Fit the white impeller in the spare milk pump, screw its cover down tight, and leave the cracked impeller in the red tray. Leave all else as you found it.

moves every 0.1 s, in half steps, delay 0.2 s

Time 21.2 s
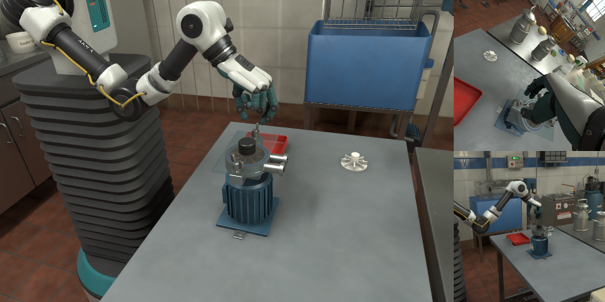C532 R509579415500600500593500462028t515525624i524568626m506568626r490540566l479539559e433581454

R499514503
R499530503500498500500
R499534503
R498528501t500505500i500494500m500494500
R499518503
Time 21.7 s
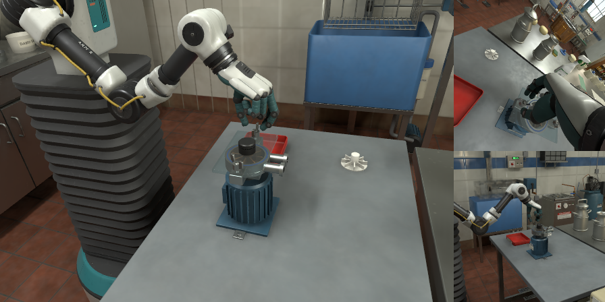C532 R509584415500600500593500463028t515525624i524568626m506568626r490540566l479539559e432582454

R499506503t500505500i500494500m500494500
Rt500505500i500494500m500494500
Rt500504500i500494500m500494500
Rt500505500i500494500m500496500
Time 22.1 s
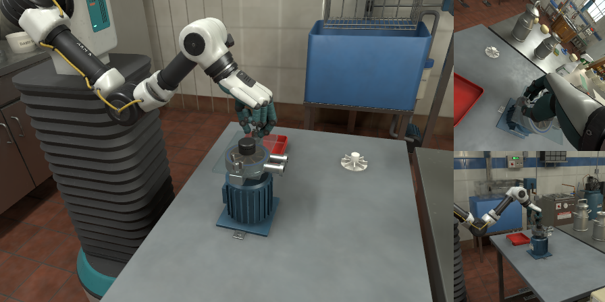C532 R509587415500600500593500463017t515530624i524562626m506562626r490540566l479539559e430584455

Rt500503500i500498499m500499499
Rt501510497i499494498m500493497r500501499
Rt502520492i498489495m499488494r500500497l500500498
Rt502521492l501500497
Rt501518493r500500497
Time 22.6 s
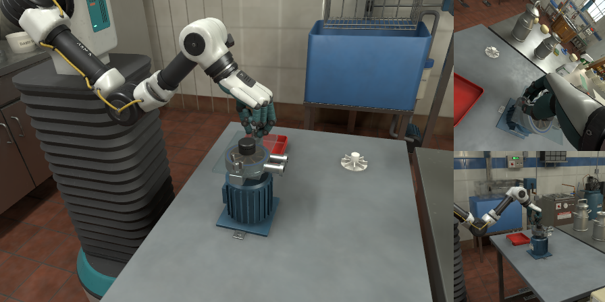C532 R509587415500600500593500463010t515534625i524559626m507560626r490540565l479539559e430584455

R496496502500496500500t501520492i497490496m499487494r500500497l501501497
R496496502500476500500t501517493i497492497m500488494
R498496501500456500500t501518493i497491497r500500497l500500498
R498496501500446500500t501521492i498489496m500486494r500501497l500500498
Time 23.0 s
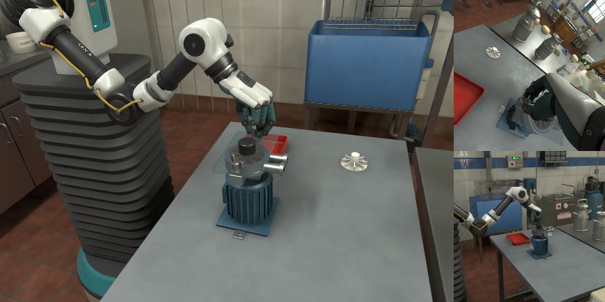C532 R509588415500600500594500466007t516535624i524556625m505559626r490540561l479540555e429584455

R497496504500444500500t500524490i498487495m499486493l500500498
R497496504500444500500t499525489i497486494r500501498l500501498
R497496504500442500500r500501498l500501498
R499496503500442500500
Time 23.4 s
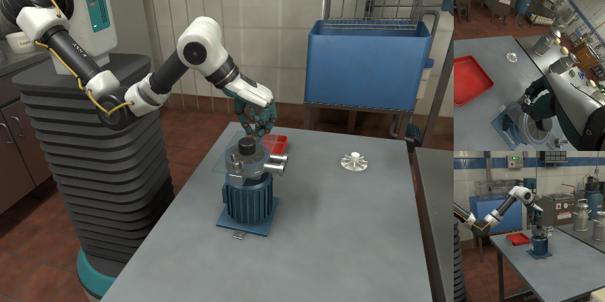C532 R509588415500600500600500510007t518535624i524557625m505558625r490541558l478540553e427581443

R499496503500444500500
R499496503500444500500t498525489i498487495r500501499l500501499
R499496503502446499500t498519492i499490496m500490495
R499494503502468499500t499507498i500497499m500496499
